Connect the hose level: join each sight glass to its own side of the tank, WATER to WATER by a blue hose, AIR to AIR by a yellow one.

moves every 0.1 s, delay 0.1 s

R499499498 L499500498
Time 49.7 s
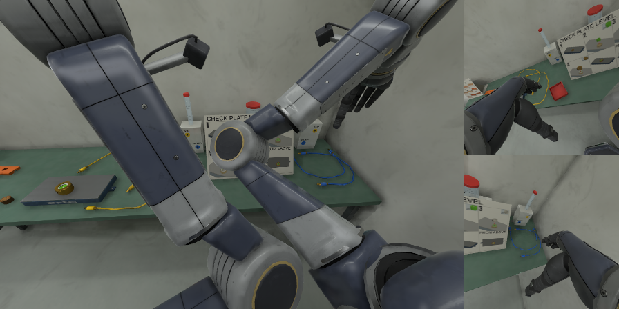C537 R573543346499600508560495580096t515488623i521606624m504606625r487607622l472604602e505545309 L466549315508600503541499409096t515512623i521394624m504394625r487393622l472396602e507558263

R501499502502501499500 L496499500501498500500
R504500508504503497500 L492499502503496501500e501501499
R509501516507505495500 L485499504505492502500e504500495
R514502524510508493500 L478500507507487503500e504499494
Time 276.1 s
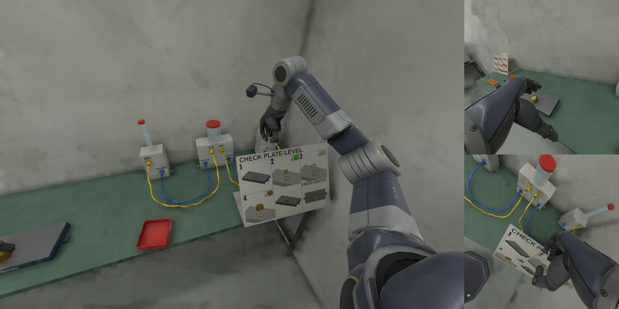C537 R534581368511591459476542587017t516524607i517569607m507543574r490540566l478539560e578562317 L370587288497587549590523463096t515512623i521394624m504394625r487393622l472396602e387609203

B485463500
B488468500
B490474500
B492481500
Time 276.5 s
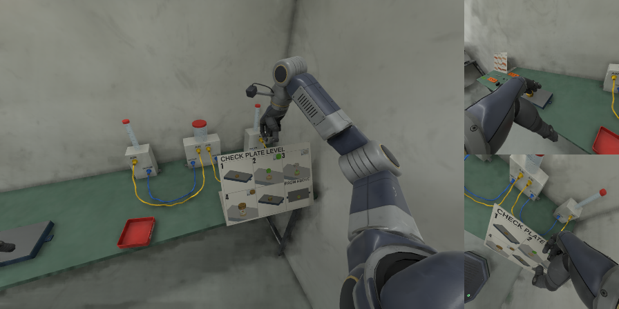C537 R534581368511591459476542587017t516524607i517569607m507543574r490540566l478539560e579562317 L370587288497587549590523463096t515512623i521394624m504394625r487393622l472396602e388609203

B495488500
B498494500
hold
hold
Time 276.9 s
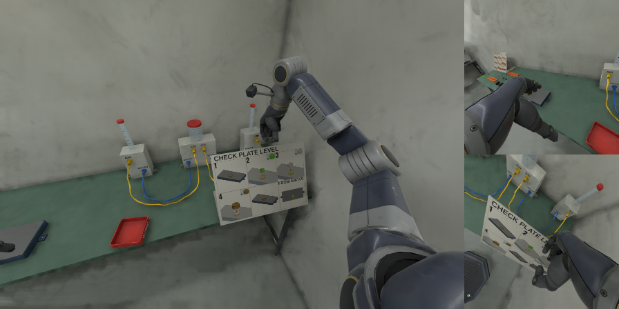C537 R534581368511591459476542587017t516524607i517569607m507543574r490540566l478539560e580562317 L370586288497587549590523463096t515512623i521394624m504394625r487393622l472396602e389609203

hold
hold
hold
hold
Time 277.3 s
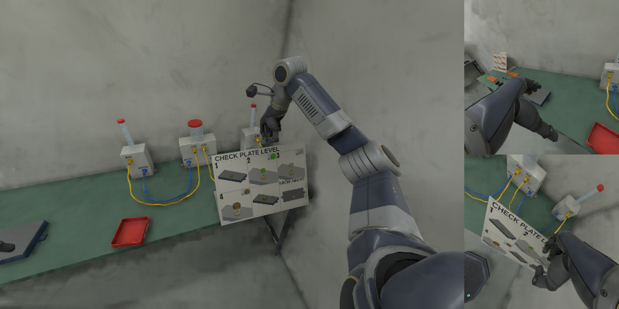C537 R534581368511591459476542587017t516524607i517569607m507543574r490540566l478539560e581562317 L371587288498587549590523463096t515512623i521394624m504394625r487393622l472396602e390609203

hold
hold
L503505504499502500500t500495501i500505501m500506500r500506500l500504502
L507512511498505500500t500489501i500512501m500512500r500512500l500509505
L511520521496509500500t500488501i500514501m500512500r500512500l500507504
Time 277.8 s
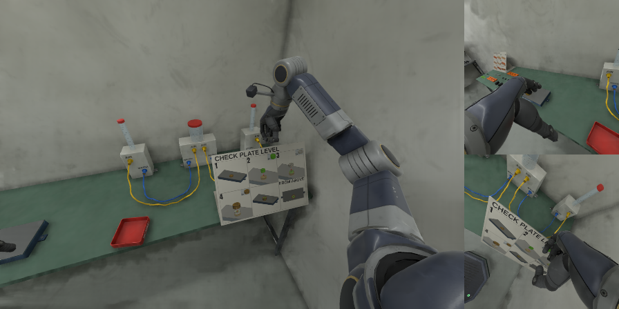C537 R534581368511591459476542587017t516524607i517569607m507543574r490540566l478539560e581562317 L371588289498588548590523462096t515511623i521396625m504395625r488395622l472397603e390609203

L514527528494513500500t500487500i500511500m500512500r500512500l501506503
L516529531492515501500t500488500i500511500m500512500r500512500l501510503
L517529532492515501500t500488500i500511500m500512500r500512500l500511502e496499514
L516527531493515501500t500488500i500511500m500512500r500512500l500511501e495497514
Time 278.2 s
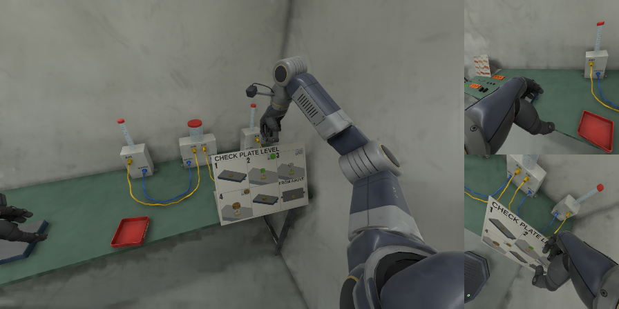C537 R534581368511591459476542587017t516524607i517569607m507543574r490540566l478539560e581562317 L376597298505591541583519447070t515496624i521411626m504410625r488410622l472406607e391611208

L515526529493515502500t500489500i500512500m500512500r500512500l500512500e496497516
L516526529493515503500t500491500i500505500m500507500r500507500l500511500e496496518
L516526529493515503500t500498500i500506500m500505500r500505500l500505500
L515526529494516503500t500497500m500503500r500503500l500503500
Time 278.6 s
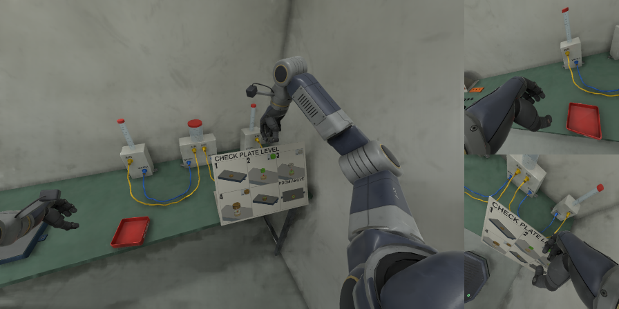C537 R534581368511591459476542587017t516524607i517569607m507543574r490540566l478539560e581562317 L384612314511596526565513425039t515480625i521427626m504427625r488426622l473424609e389610215

L516526529494516504500m500501500
L516526528494515505500t501487497i500507498m500504499
L516528528495515505500t500497499i500502499m500501499
L515529528495515505500t500501500i500498500m500501500e499494524
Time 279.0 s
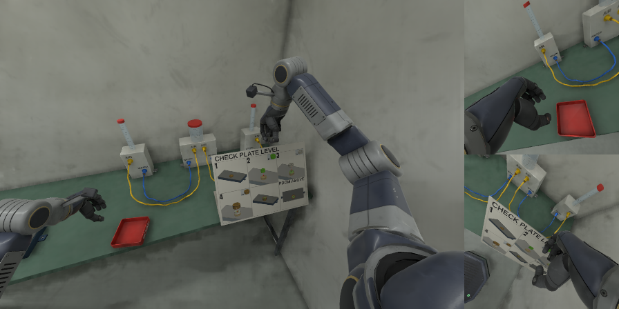C537 R535581368511591459476542587017t516524607i517569607m507543574r490540566l478539560e581562317 L391624327510599513544507411029t515475624i521432625m504430625r488429622l472427609e388608225

L515531526495515505500m500499501e500493525
L513535523496515506500
L511536520497513506500
L508530512498509504500
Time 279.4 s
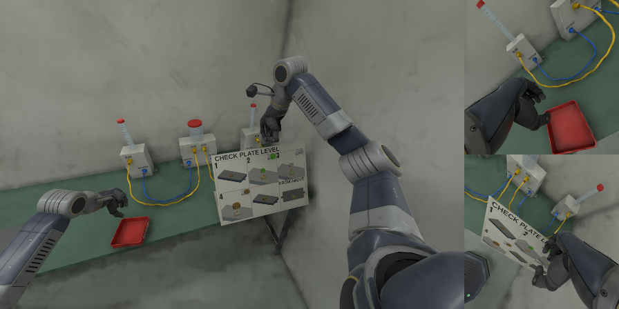C537 R535581368511591459476542587017t516524607i517569607m507543574r490540566l478539560e581562317 L397639338504600503521502402030t515476624i521430625m504430625r488429622l472427609e388605235

L504520505499506502500
L501510500
hold
L500499499
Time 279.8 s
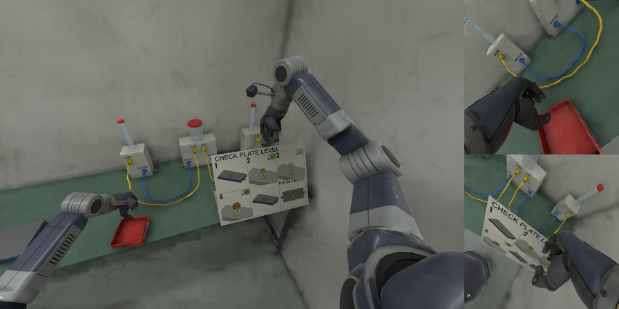C537 R535581368511591459476542587017t516524607i517569607m507543574r490540566l478539560e581562317 L399649342500600500511500401031t515476624i521430625m504430626r488429622l472427609e391607239

hold
hold
hold
L499507499
L499514499
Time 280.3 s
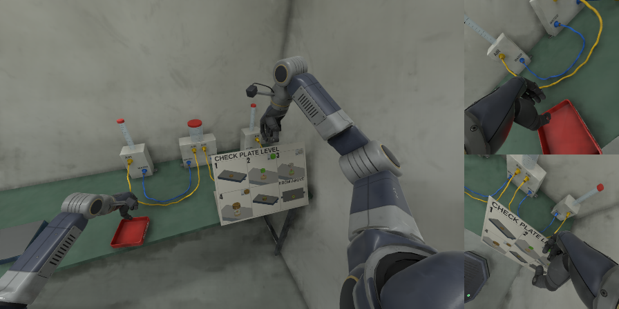C537 R535581368511591459476542587017t517524607i517569607m507543574r490540566l478539560e581562317 L399649342500600500511500401031t515476624i521430625m504430626r488429622l472427609e391607239

L499518498e503504499
L499518499t500497500i500503500m500505499r500504500l500504500e503503500
L499514499t500496500i500504500r500505500l500505500
L501508499i500504500m500505500r500505500l500505500
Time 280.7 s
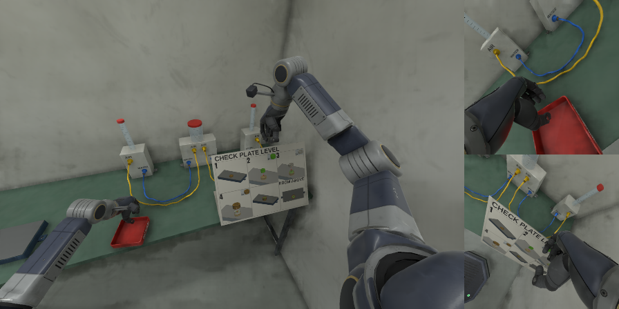C537 R535581368511591459476542587017t517524607i517569607m507543574r490540566l478539560e581562317 L398655342500600500511500401030t515476624i521430625m504430626r488429622l472427609e392609238

L501503499t500497500i500504500m500504500r500505500l500505500
Lt500497500i500504500m500504500r500505500l500505500
Li500504500m500505500r500505500l500505500
Lt500497500i500504500m500504500r500505500l500505500
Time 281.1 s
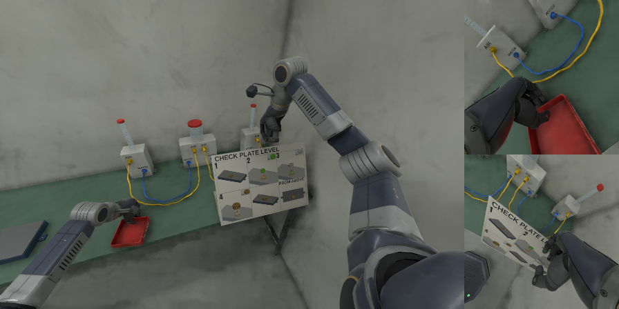C537 R535581368511591459476542587017t516524607i517569607m507543574r490540566l478539560e581562317 L398659342500600500511500401019t515471624i521436625m504438625r488437622l472435609e393610238

Lt499497500i500504500m500504500r500505500l500505500
Lt499497500i500505500m500505500r500505500l500505500
Lt500497500i500505500r500505500l500505500
Lt500496500i500505500m500505500r500505500l500505500
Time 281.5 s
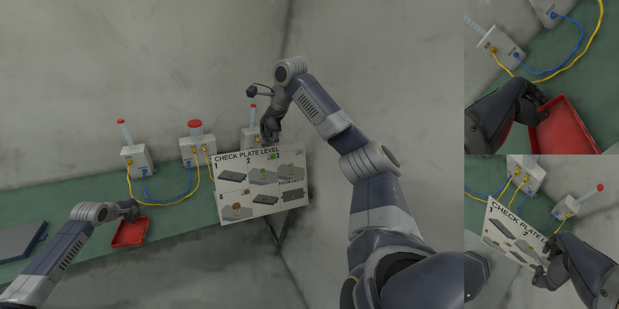C537 R535581368511591459476542587017t517524607i517569607m507543574r490540566l478539560e581562317 L398659342500600500512500401010t515467624i521441625m504443625r488444622l472442609e393610238

Li500505500m500505500r500504500
Lt500496500i500505500
Lt500498501
Lt502486495i499507497m500503498r500504500l501504500
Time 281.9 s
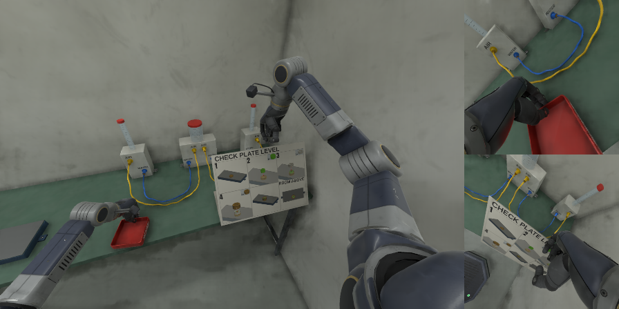C537 R535581368511591459476542587017t517524607i517569607m507543574r490540566l478539560e581562317 L398659342500600500511500401001t515464624i521447626m504448626r487448622l472447609e393610238

Lt504471486i499514492m501507495
L498499499500498500500t506462478i498520489m501511494r501507497
L496497501500495500500t505464479r501507496l500501500
L491497503500490500500i496522489l500501500
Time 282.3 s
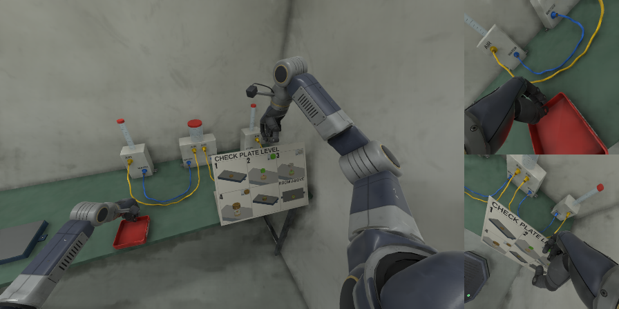C537 R535581368511591459476542587017t516524607i517569607m507543574r490540566l478539560e581562317 L398659342500600500513500401000t516460623i523448625m505449625r487451622l473450609e393610238

L486498505500485501500t503465480i497523488m500511494r501505498
L484498505500483500500i497524487
L483498505500482500500
L483499505500482501500
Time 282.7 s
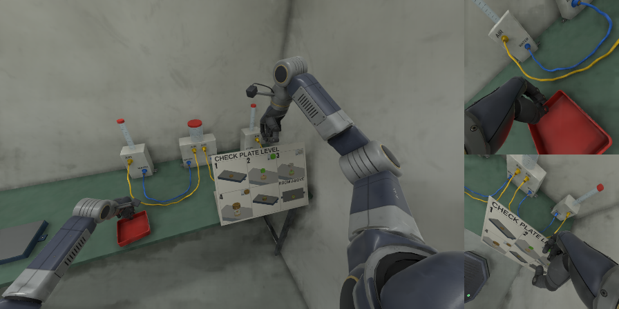C537 R535581368511591459476542587017t516524607i517569607m507543574r490540566l478539560e581562317 L392658344500600500533500405000t517460623i521447625m506450624r487454621l473451609e394610241

L484500505500484500500
L489501504501489500500
L495501501500494501500t501473487i498518492m499508496r501502499
L499501499t500490497i499506498m499503499r500501500
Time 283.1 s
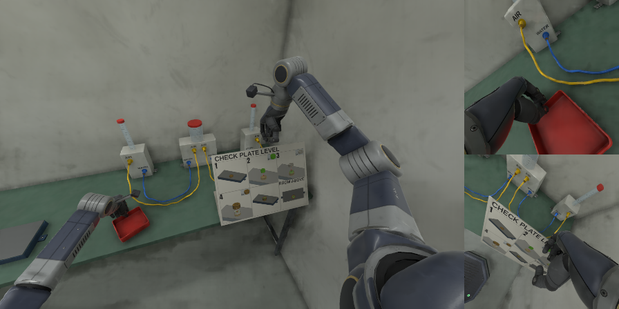C537 R535581368511591459476542587017t516524607i517569607m507543574r490540566l478539560e581562317 L386658347500600500552500415000t517460623i521447625m506450624r487454621l473451609e396610245

Lt500501500i500499500m500499500r500499500l500499500
Lt500502500i499498500m501498500r500498500l500497500
Lt500502499i500497499m501497499r500497499l500496500
Lt500503500i500496500m501496500r500496500l500495500
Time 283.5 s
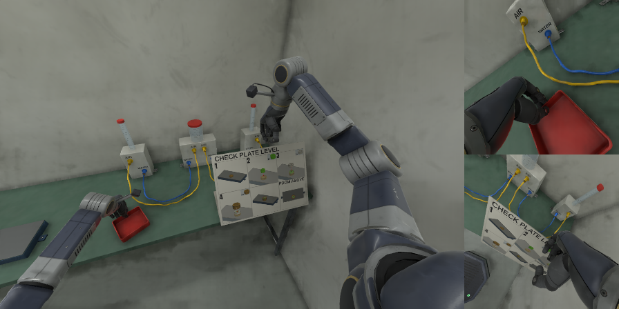C537 R535581368511591459476542587017t516524607i517569607m507543574r490540566l478539560e581562317 L385659347500600500555500417001t517463624i521445626m506449625r487452621l473450609e396610245

L500499499t499512500i500487500m500492499r500485500l500486500
Lt499510500i500489500m499490500r500486501e497497501
Lt499506501m499490501r500491500l500492500
Lm498493501r500493500l500493500
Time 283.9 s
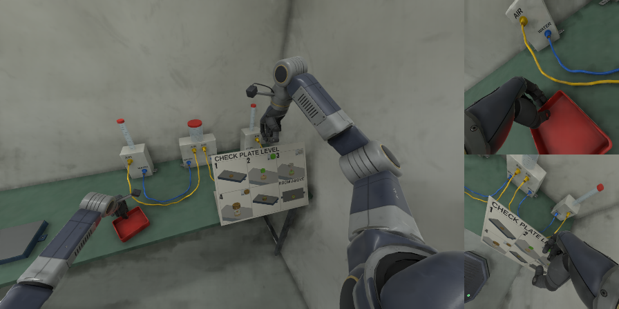C537 R535581368511591459477542587017t516524607i517569607m507543574r490540566l478539560e581562317 L385659347500600500555500417020t516472624i521435625m507440624r487439621l473437609e395609245

Lt499500500r500495500
Lt499500500m498498500
L500499499
L500494499
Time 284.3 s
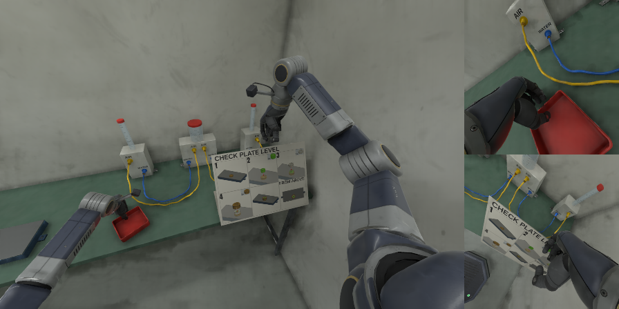C537 R535580368511591459476542587017t517524607i517569607m507543574r490540566l478539560e581562317 L385658347500600500555500417025t515473624i521433625m505433625r487433621l473431609e395609245

L500488498
L498480495502500500500
L495474490504500500500
L490473481506500502500
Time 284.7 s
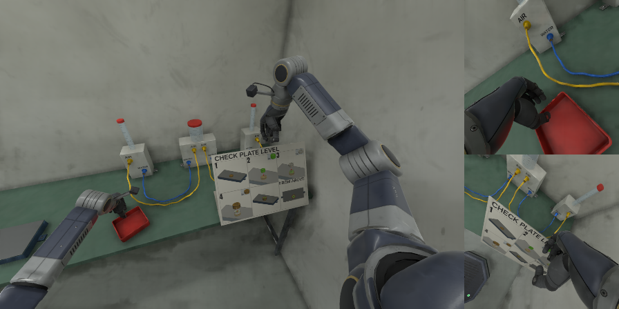C537 R535580368511591459476542587017t517524607i517569607m507543574r490540566l478539560e581562317 L385655346499600500555500417026t515474624i521433625m504433625r487432621l473431609e394608244

L485476472508500503500e494508465
L482479465511500503500e498512455
L480481462513500504500
L480482462513500504500
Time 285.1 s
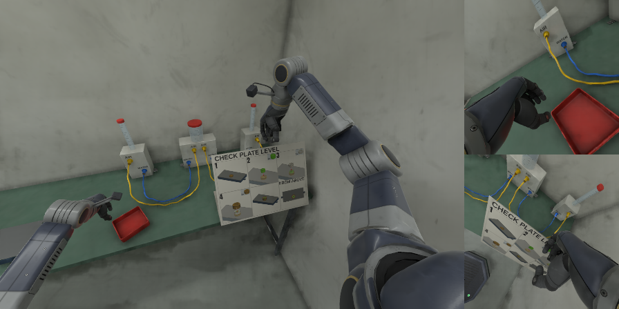C537 R535581368511591459476543587017t516524607i517569607m507543574r490540566l478539560e581562317 L379643335496599514555514418026t515474625i521433625m504433625r487432621l473431609e392612229

L481483464511500503500
L486487473508500502500
L491492483505500502500
L496497492502500501500
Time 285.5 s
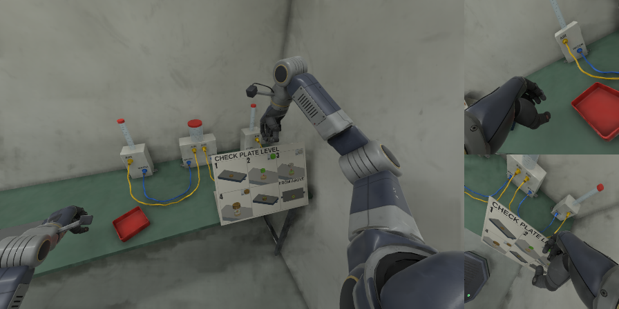C537 R535581368511591459476542587017t516524607i517569607m507543574r490540566l478539560e581562317 L370635322490595531554531422026t515474625i521433625m504433625r487432621l473431609e398619210

hold
hold
hold
Ri500500501
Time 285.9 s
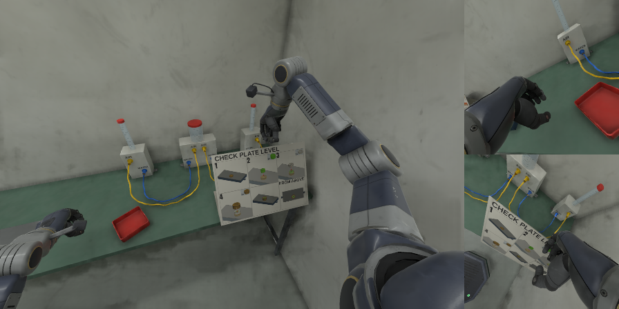C537 R534581368511591459476542587017t516524607i517569607m507543574r490540566l478539560e581562317 L369635320489594532554533422026t515474625i521433625m504433625r487432621l473431609e399619208

Rt501498504i499504506m499500504r500500501
Rt501489513i500515515m499503520r500498512l501499504
Rt500476517i501528516m498524542r498512541l501500525
Rt499469511i503529508m498555544r496544553l497524545
Rt499477503i505518501m499552527r497567537l492559538
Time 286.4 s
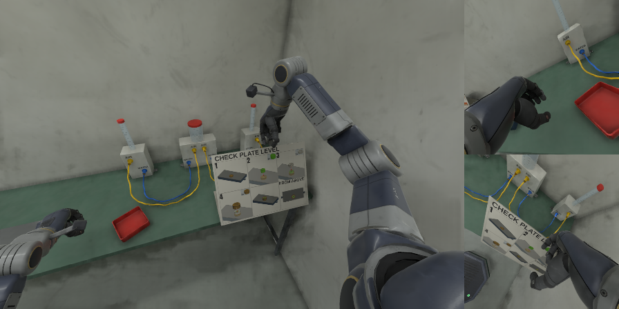C537 R534581368511591459476542587054t517506623i517594625m504556610r489543597l480537578e581562317 L369635320490594532554533422026t515474625i521433625m504433625r487432621l473431609e399619208

Rt498489499m500537507r500547513l493562514
Rt499495499i502502500m500516500r501524499
Rm500507499r501509499l500513494
Rl500504498
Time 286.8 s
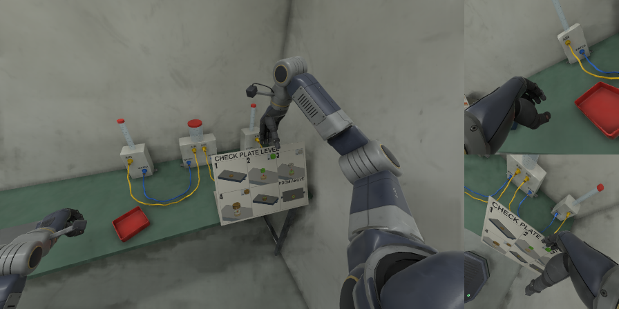C537 R534581368511591459476542587096t515489623i521606624m504604626r487601622l472600605e581562317 L369635320489594532554533422026t515474625i521433625m504433625r487432621l473431609e399619208

R500500500t500503501i500498501m500500499r500498500l500499500
R500501502t500514504i500494502m500496501l500499501e500495500
R500503505t500504501i500496500m500495500r500496500l500498501e500492500 Le497498500
R499504509t500501500m500495500r500497499e499490500
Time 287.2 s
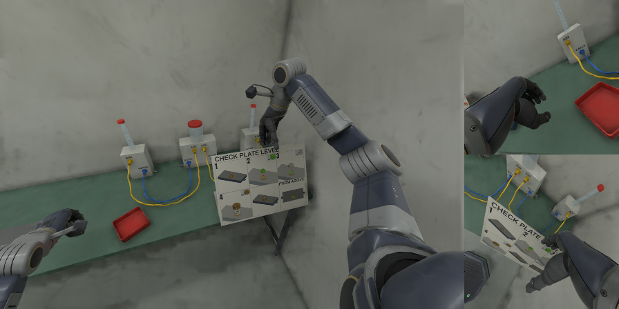C537 R534582369511591459476542587092t515495625i521601626m504604626r487603622l472602603e581562317 L369635320489594532554533422026t515474625i521433625m504433625r487432621l473431609e400620208

R498505511t499500499i500500499m500496499r500497499e496493501
R498505512m500496500r500496500
R498506512t500504500i500498498m500495500r500494500l500495503
R498506512t500502500i500501499m500499500r500497500
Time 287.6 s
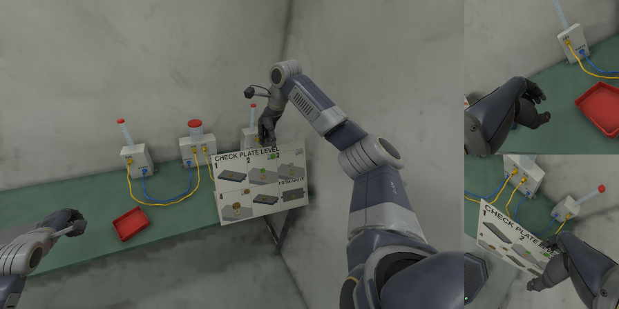C537 R533584374511590459476543587085t515496625i521596627m504598625r488598622l472601604e580558318 L369635320490594532554533422026t515474625i521433625m504433625r487432621l473431609e399619208

R498507512t500514501i500499500m500496500r500497500l500495502
R498506511t500502500i500502499r500496500l501500500
R499505511t500502499i500492499m500495500r500495500l500499501
R499506512t500500499m500495500r500495500l500494502
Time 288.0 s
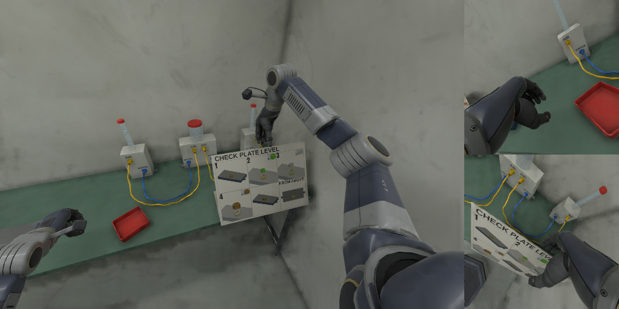C537 R532587380511590459476543587075t515504625i521595626m504594625r488593621l472597606e575559319 L369635320489594532554533422026t515474625i521433625m504433625r487432621l473431609e399619208

R498506512i500492499m500495500r500495500l500491503
R498507511t500505500i500496500m500495500r500495500
R499508509t500505500i500495500m500495500r500495500l500494501
R500510506t500505500m500495500r500495500
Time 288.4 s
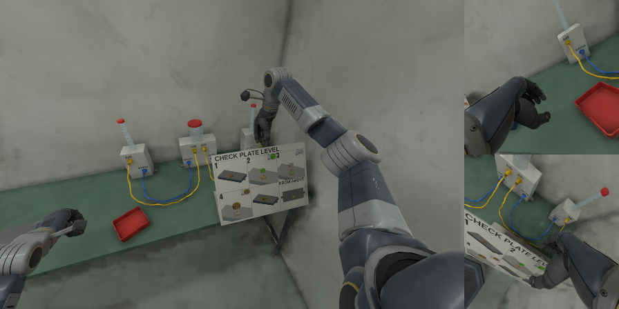C537 R532590386511590459476543587064t515507624i521585625m504587625r488586621l472588609e571558321 L369635320489594532554533422026t515474625i521433625m504433625r487432621l473431609e399619208

R500512502t500505500i500495500m500495500r500495500l500496500
R500515499t500505500i500496500m500495500r500496500l500497500
R501517497t500504500i500495500m500495500r500495500l500496500
R502518495t500504500i500496500m500495500r500496500l500496500e508510497
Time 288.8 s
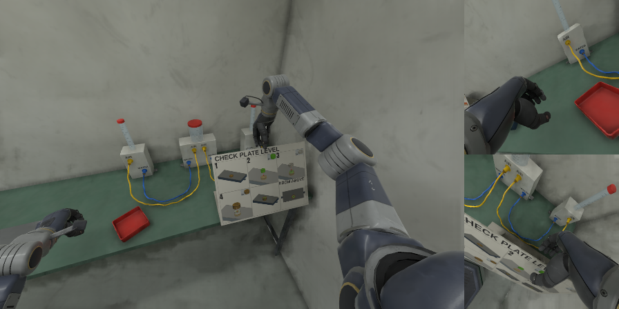C537 R531596387511590459476543587052t515513624i521580625m504581625r488580621l472582610e570561321 L369635320490594532554533422026t515474625i521433625m504433625r487432621l473431609e399619208

R502516495t500504500i500496500m500495500r500496500l500496500
R502511496t500504500
R501506497t501509499i500495499
Rt500502500i501500500
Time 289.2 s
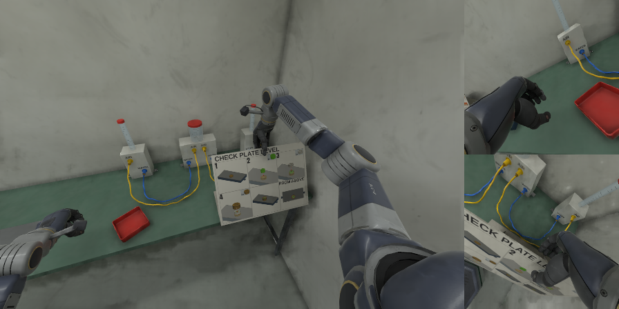C537 R532603385511591459476542587042t515518624i521575625m504575625r488576621l472578610e573566320 L369635320489594532554533422026t515474625i521433625m504433625r487432621l473431609e399619208

Ri500501500
Rt499502500i500497500m500496500r500496500l500497500
Rt500504500m500495500r500495500l500496500
Rt500504500i500496500m500495500r500495500l500496500
Rt500503500i500496500m500495500r500495500l500496500
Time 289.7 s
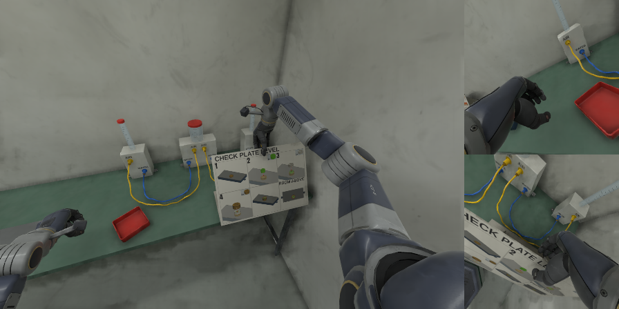C537 R532603385511591459476542587034t515522624i521571625m504572625r488572621l472575610e573566320 L369635320490594532554533422026t515474625i521433625m504433625r487432621l473431609e399619208

Rt500503500m500495500r500495500l501495500
Rt500503500i500496500m500495500r500495500l501495500
Rt500504500i500496500m500495500r500495500l500495500
Rt500504500i500496500m500495500r500495500l500495500
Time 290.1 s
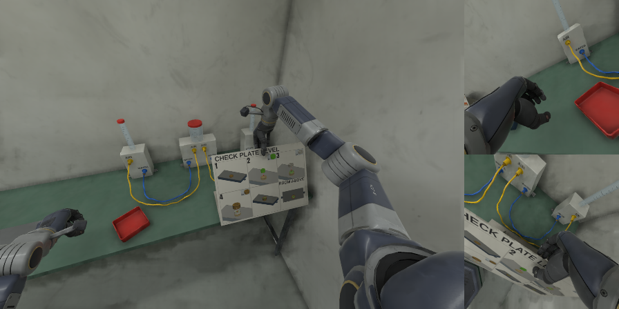C537 R532603385511591459476542587025t515526624i521567625m504565625r488566621l473569610e573566320 L369635320490594532554533422026t515474625i521433625m504433625r487432621l473431609e399619208

Rt500504500i500496500m500495500r500495500l500495500
Rt500504500i500496500m500495500r500495500l500494500
Rt500504500i500496500m500495500r500495500l500494500
Rt500504500i500496500m500495500r500495500l500494500
